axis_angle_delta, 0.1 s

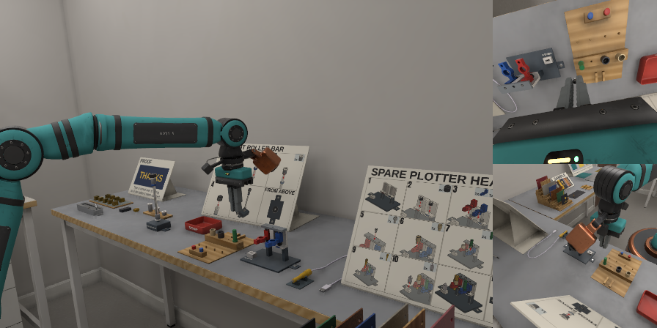R 817 -10 135, 0 0 -100, -33 95 0, 8. Camera 286 -1141 491, 45 88 -18, 88 -46 -8

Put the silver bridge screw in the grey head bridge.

position: 1.9 -5.7 0.2; rotation: 0.00 0.02 1.00 3.5; gripper: 0.0
